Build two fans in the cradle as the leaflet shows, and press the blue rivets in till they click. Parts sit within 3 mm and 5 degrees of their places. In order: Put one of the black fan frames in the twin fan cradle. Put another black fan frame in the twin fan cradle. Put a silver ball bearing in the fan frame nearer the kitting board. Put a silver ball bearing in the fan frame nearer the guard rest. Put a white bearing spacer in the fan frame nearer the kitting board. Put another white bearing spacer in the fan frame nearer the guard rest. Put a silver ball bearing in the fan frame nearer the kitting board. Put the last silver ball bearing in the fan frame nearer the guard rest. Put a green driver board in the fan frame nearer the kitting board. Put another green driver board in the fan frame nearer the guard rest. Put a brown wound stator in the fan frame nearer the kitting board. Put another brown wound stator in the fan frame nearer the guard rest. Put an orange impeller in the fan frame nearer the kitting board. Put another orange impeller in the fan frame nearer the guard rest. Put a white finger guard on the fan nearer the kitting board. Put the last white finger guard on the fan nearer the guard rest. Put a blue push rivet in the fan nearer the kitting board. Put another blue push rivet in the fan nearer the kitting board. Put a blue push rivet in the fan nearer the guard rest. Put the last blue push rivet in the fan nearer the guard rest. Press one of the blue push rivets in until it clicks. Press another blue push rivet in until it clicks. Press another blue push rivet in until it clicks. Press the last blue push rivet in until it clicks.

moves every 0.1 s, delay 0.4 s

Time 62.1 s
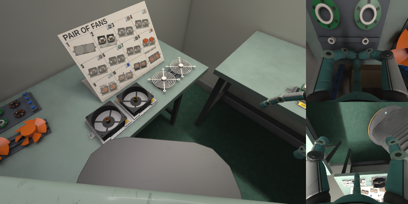C555 R596586291500600500401500484142t500418647i571541647m429541647e646542244 L329631302500600500597500476007t500512632i510495632m490494632e357551240

L535454508i494503496m505503496
Re500499501 L551468513t500495496i493504495m506504495e500500499
L563482516t500494496m507505495e500502504
L569491518e500504509
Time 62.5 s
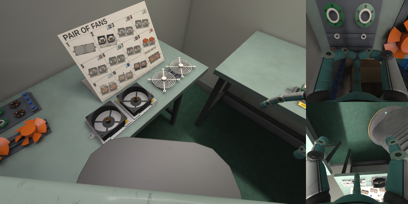C555 R596586291500600500401500484142t500418647i571541647m429541647e646542245 L331617303500600500597500476007t500512632i510495632m490494632e357549237

L571496519
L572498518
L572498519
L573499518
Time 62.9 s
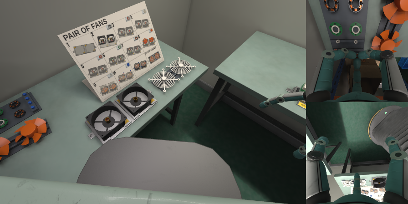C555 R596587291500600500401500484142t500418647i571541647m429541647e646542245 L344610307500600500597500476007t500512632i510495632m490494632e357550237

L573499518
L573499518
L572498519
L572498519
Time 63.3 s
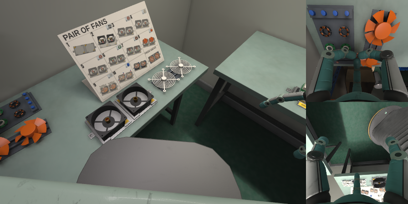C555 R596586291500600500401500484142t500418647i571541647m429541647e646542245 L366609313499600500597501476007t500512632i510495632m490494632e357550244

L572499518e512500554
L572499518e516499557
L572499518e520499560
L572499518e526500563
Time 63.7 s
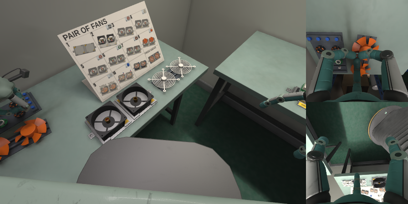C555 R596586291500600500401500484142t500418647i571541647m429541647e646542244 L388609319500600500597500476007t500512632i510495632m490494632e358550257

L572499518e530500563
L572498518
L571498519
L571498519
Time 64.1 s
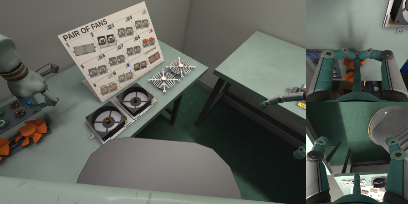C555 R596587291500600500401500484142t500418647i571541647m429541647e646542244 L410610325500600500597500476007t500512632i510495632m490494632e364550274

L571499519
L572499518
L572499518
L572499518
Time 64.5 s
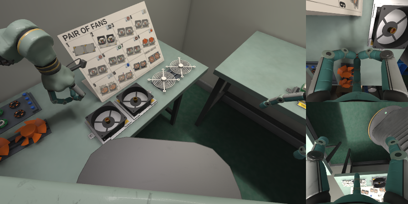C555 R596587291500600500401500484142t500418647i571541647m429541647e646542244 L431610330500600500597500476007t500512632i510495632m490494632e375550293

L571501518
L571504518
L564512516
L552523513
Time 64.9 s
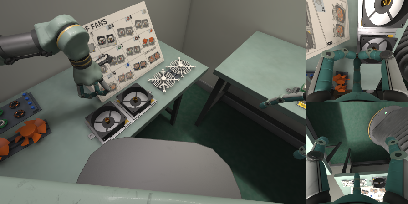C555 R595587291500600500401500484142t500418647i571541647m429541647e646542244 L453610336500600500597500476007t500512632i510495632m490494632e391551310

L536530509
L519531505
L508524502
L501515500
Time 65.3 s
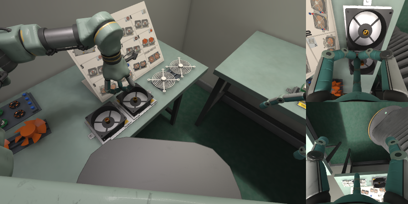C555 R595587291500600500401500484142t500418647i571541647m429541647e646542244 L476613343499600499597500476007t500512632i510495632m490495632e409553321

hold
hold
hold
hold
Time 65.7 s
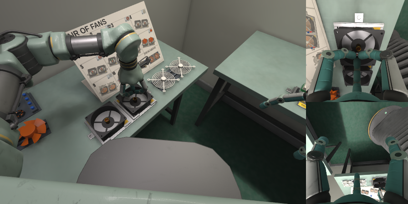C555 R595587291500600500401500484142t500418647i571541647m429541647e646542244 L481621344500600500597500476007t500512632i510495632m490494632e414559323

hold
hold
L498499499
hold
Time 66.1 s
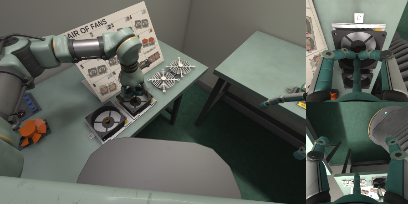C555 R595587291500600500401500484142t500418647i571541647m429541647e646542244 L481622344500600500597500476007t500512632i510495632m490494632e414559323

L497499499
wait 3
Lt500494495m506506495
hold
L500502497
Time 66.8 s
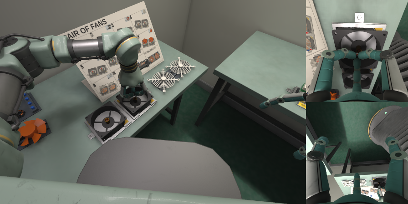C555 R595587291500600500401500484142t500418647i571541647m429541647e646542244 L480622344500600500597500476007t500512632i510495632m490494632e413559322

L501507495
L501512493
L500513495i493504495
L500512497m507506494
L499509498
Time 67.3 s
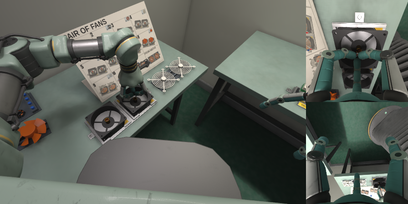C555 R595587291500600500401500484142t500418647i571541647m429541647e646542244 L480622344500600500597500476007t500512632i510495632m490495632e413560322

L499507499
L499505499
hold
hold
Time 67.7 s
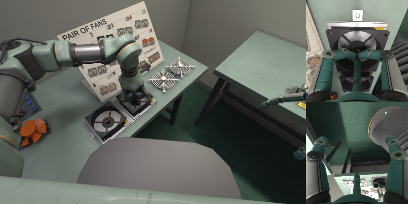C555 R595587291500600500401500484142t500418647i571541647m429541647e646542244 L481626343500600500597500476007t500512632i510495632m490495632e414562322

hold
hold
Lt500495497i495503497m505504496
Lt500498499i498501499m502502499
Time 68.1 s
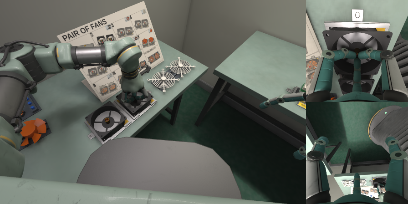C555 R595587291500600500401500484142t500418647i571541647m429541647e646542244 L481628343500600500597500476007t500512632i510495632m490495632e414563322

Lt500501500i501500500m499500500
Lt500502500i502499500m498499500
Lt500504500i503498500m497498500
Lt500505500i505497500m495496500
Lt500504500i504497500
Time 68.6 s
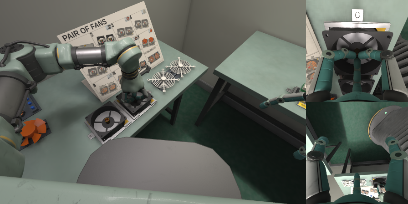C555 R595587291500600500401500484142t500418647i571541647m429541647e646542244 L481628343500600500597500476007t500512632i510495632m490495632e414563322

hold
hold
hold
hold
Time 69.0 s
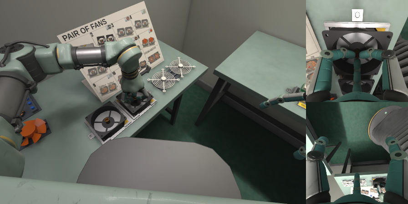C555 R595587291500600500401500484142t500418647i571541647m429541647e646542244 L481628343500600500597500476016t500516632i514493632m486492632e414563322

hold
L499491499
L499481499
L499465499e499482502
L496454498e495475501
L480453494e483474495
L462460489
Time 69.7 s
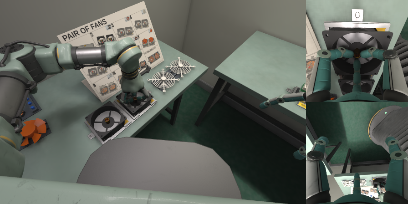C555 R595587291500600500401500484142t500418647i571541647m429541647e646542244 L481628343500600500597500476020t500518632i515491632m484491632e414562322

L444473485
L434485482
L429493481
L428497481
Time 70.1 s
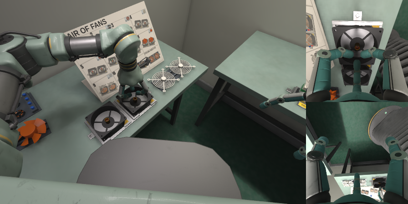C555 R595587291500600500401500484142t500418647i571541647m429541647e645542244 L479615342500600500597500476020t500518632i515491632m484491632e409554321

L428498481
L427499481
L427499480
L427499480
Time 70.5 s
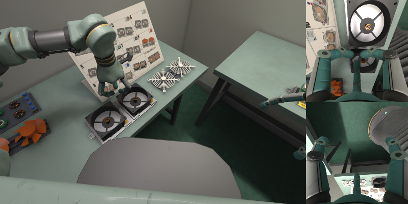C555 R595587291500600500401500484142t500418647i571541647m429541647e646542244 L457610337500600500597500476020t500518632i515491632m484491632e391551310

L428499480
L428499481
L428499481
L428499481
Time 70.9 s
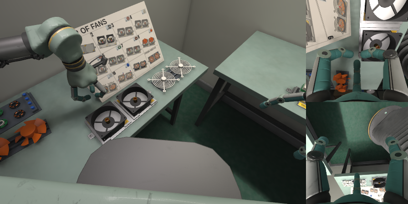C555 R595587291500600500401500484142t500418647i571541647m429541647e646542244 L435610331500600500597500476020t500518632i515491632m484491632e375550294

L428499480
L428499480
L428499480
L428499481
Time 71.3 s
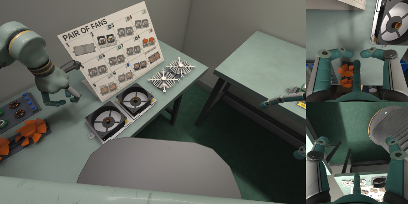C555 R596587291500600500401500484142t500418647i571541647m429541647e646542244 L416610326500600500597500476020t500518632i515491632m484491632e364550275

L428499481
L428499481
L428499480
L428498480
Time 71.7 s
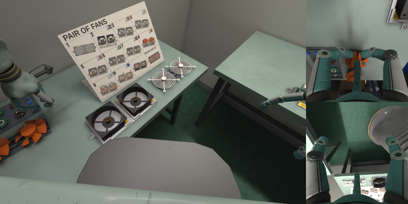C555 R596587291500600500401500484142t500418647i571541647m429541647e646542244 L394610321501600500597499476020t500518632i515491632m484491632e358550258

L429499480
L429500480e498501479
L430505481e498502484
L433511482e499502490
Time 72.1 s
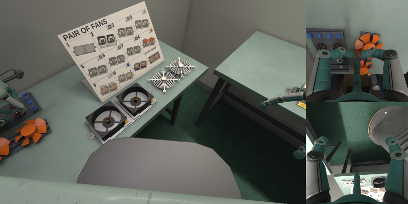C555 R596587291500600500401500484142t500418647i571541647m429541647e646542244 L370610315501600500597499476020t500518632i515491632m484491632e357550245

L447524485e500502496
L463534489e500502501
Re501501501 L480537494e500504504
L491532497
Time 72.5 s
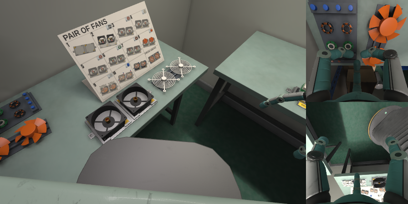C555 R596586291500600500401500484142t500418647i571541647m429541647e646542245 L351611310501600500597499476020t500518632i515491632m484491632e357549239

L497520499
hold
hold
hold
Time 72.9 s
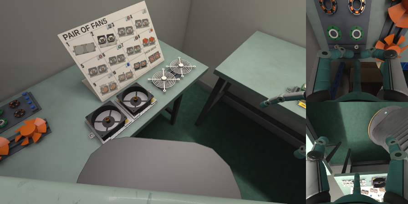C555 R596586291500600500401500484142t500418647i571541647m429541647e646542245 L339621307501600499597499476020t500518632i515491632m484491632e357550240

hold
hold
hold
L502498499
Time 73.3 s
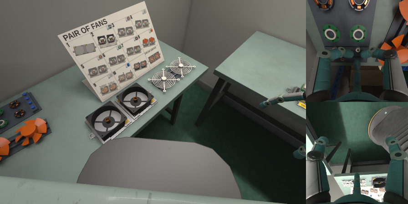C555 R596587291500600500401500484142t500418647i571541647m429541647e646543245 L338625307500600500597500476020t500518632i515491632m484491632e357551240

L503498499
hold
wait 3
L501504498
L501510498
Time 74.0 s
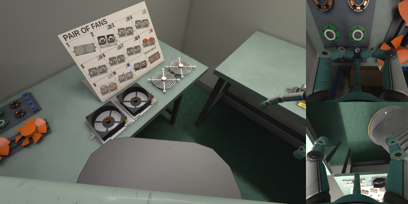C555 R596587291500600500401500484142t500418647i571541647m429541647e646543245 L339625307500600500597500476020t500518632i515491632m484491632e357551240

L501515497
L501516498
L501514499
L501510499
L501506500
hold
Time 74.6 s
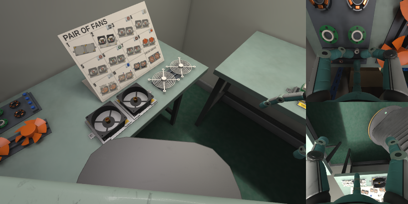C555 R596587291500600500401500484142t500418647i571541647m429541647e646543245 L339628306500600500597500476020t500518632i515491632m484491632e357551240

hold
hold
hold
Lt500495500i496502500m504502500
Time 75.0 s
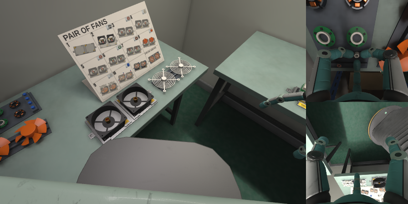C555 R596587291500600500401500484142t500418647i571541647m429541647e646543245 L339632306500600500597500476020t500518632i515491632m484491632e357551241

hold
Lm504502500
Lt500496500i496502500m504503500
Li496502500m504503500
Lt500501500i498501500m500501500
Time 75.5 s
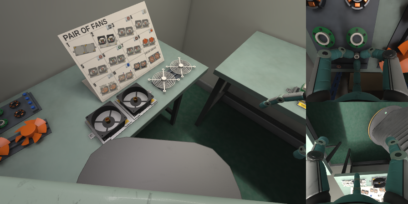C555 R596587291500600500401500484142t500418647i571541647m429541647e646543245 L339632306500600500597500476013t500514632i513493632m487492632e357551241

Lt500499498i497502497m503502497
Lt500496497i494504495m507503495
Lt500495497i494504495m508503495
Lt500498499i497502498m504501498
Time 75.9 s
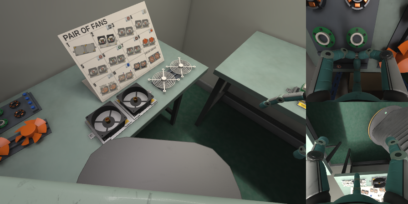C555 R596587291500600500401500484142t500418647i571541647m429541647e646543245 L339632306500600500597500476009t500512633i511494633m489494633e357551241

Lt500498499m503502498
Lt500497498i496502497m504503497
Li495502497
Lt500496498i494503496m505504496
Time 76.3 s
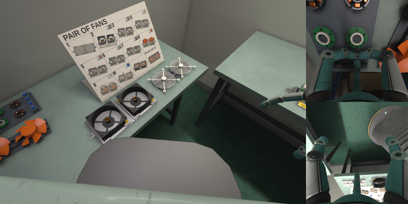C555 R596587291500600500401500484142t500418647i571541647m429541647e646543245 L339632306500600500597500476007t500512631i510495632m490494632e357551241

hold
Lt500495497i493503495m506505495
hold
L500499499
L500498499
L500497499
L500495499
L501490499
L501482499
L504472499
L509460500
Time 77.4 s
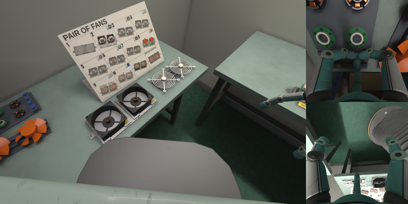C555 R596587291500600500401500484142t500418647i571541647m429541647e646543245 L339631306500600500597500476007t500512632i510495632m490494632e357551241

L523459501
L542465503
L559477504e500500497
Re500497500 L569488505e499504502
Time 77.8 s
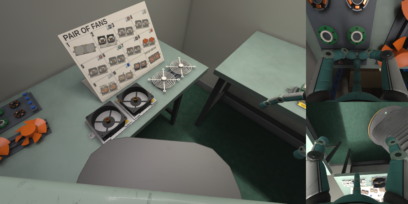C555 R596587291500600500401500484142t500418647i571541647m429541647e646543245 L340625306500600500597500476007t500512632i510495632m490494632e357551239

L574494505
L575497506
L576498506
L576499505
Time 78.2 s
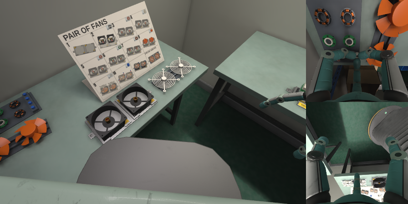C555 R596586291500600500401500484142t500418647i571541647m429541647e646542245 L357616308500600500597500476007t500512632i510495632m490494632e357550238

L576499505
L575499505
L575499505
L575499505
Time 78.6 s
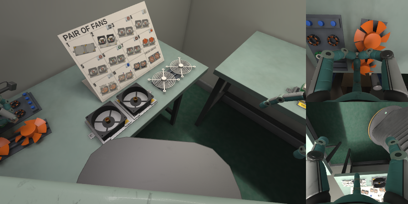C555 R596587291500600500401500484142t500418647i571541647m429541647e646542244 L377616310499600500597500476007t500512632i510495632m490494632e357550243

L576498505
L576498506e518500564
L576498506e524500569
L575499506e530500571
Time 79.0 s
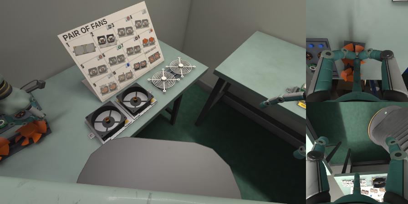C555 R596587291500600500401500484142t500418647i571541647m429541647e646542244 L400616312499600500597501476007t500512632i510495632m490494632e358550256

L575499505
L575499505
L572500505
L567504504
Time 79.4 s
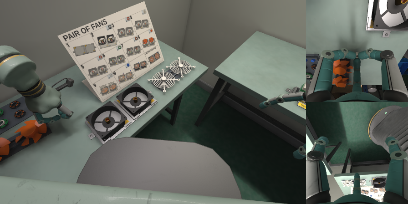C555 R596587291500600500401500484142t500418647i571541647m429541647e646542244 L423616314500600500597500476007t500512632i510495632m490494632e364551276

L555508503
L540513502
L524513501
L511510500
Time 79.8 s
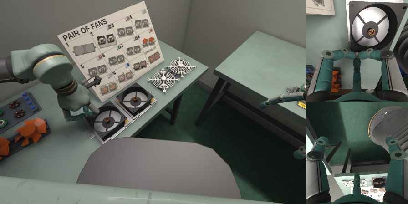C555 R595587291500600500401500484142t500418647i571541647m429541647e646542244 L447617316499600500597500476007t500512632i510495632m490494632e377552297

Lt500494496i493504495m506506495
hold
hold
hold
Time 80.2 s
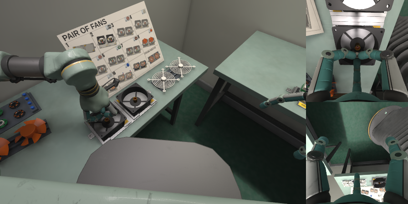C555 R595587291500600500401500484142t500418647i571541647m429541647e646542244 L455620317500600500597500476007t500512632i510495632m490494632e386556305

hold
hold
hold
L498499499
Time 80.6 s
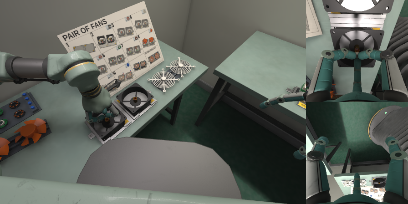C555 R595587291500600500401500484142t500418647i571541647m429541647e646542244 L455621317500600500597500476007t500512631i510495632m489496632e386556306

hold
hold
Lm507503495
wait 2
L499505498
L499510498
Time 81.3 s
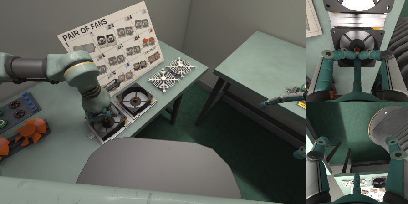C555 R595587291500600500401500484142t500418647i571541647m429541647e646542244 L455621317500600500597500476007t500512631i510495632m489496632e386556305

L498514497
L499514498
L499511499
L500508499
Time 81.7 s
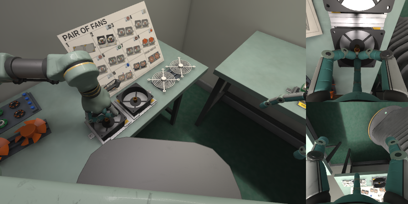C555 R595587291500600500401500484142t500418647i571541647m429541647e646542244 L455622316500600500597500476007t500511631i510494632m490495632e386557305

L500506499
L499505499
L499505499
L499504499
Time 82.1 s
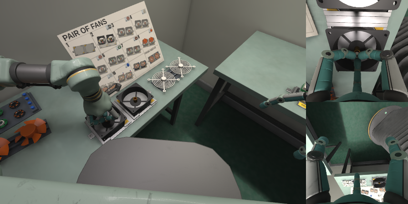C555 R595587291500600500401500484142t500418647i571541647m429541647e646542244 L455626316500600500597500476007t500511631i510494632m490495632e386559305

hold
hold
Li493505495m508502495
hold
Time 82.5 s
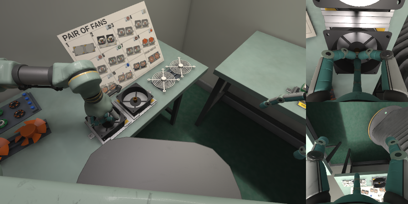C555 R595587291500600500401500484142t500418647i571541647m429541647e646542244 L455628316500600500597500476007t500511631i510494632m490495632e386560305

hold
Lt500497498i496503498m504502498
Lt500501500i499500500m499501500
Lt500502500i501499500m498500500
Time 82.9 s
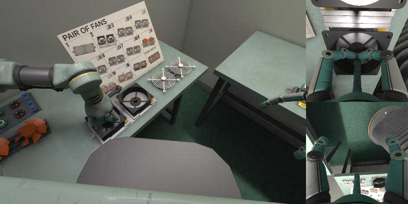C555 R595587291500600500401500484142t500418647i571541647m429541647e646542244 L455628316500600500597500476007t500511631i510494632m490495632e386560305

Lt500503500i503498500m497499500
Lt500505500i505497500m495497500
Lt500505500
Lt500504501m497497501
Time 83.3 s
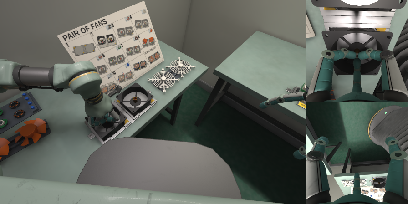C555 R595587291500600500401500484142t500418647i571541647m429541647e646542244 L455628316500600500597500476009t500513631i511494632m489495632e386560305

Li502499501
hold
hold
L499491499m499500500
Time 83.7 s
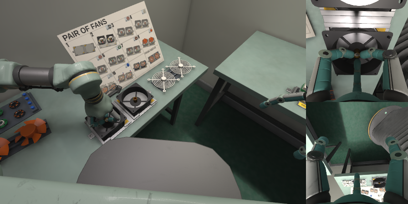C555 R595587291500600500401500484142t500418647i571541647m429541647e646542244 L455628316500600500597500476019t500518632i515492632m485492632e386560305

L498482499i500499500
L488472499
L474468499
L456473500
L441481500
L431490500
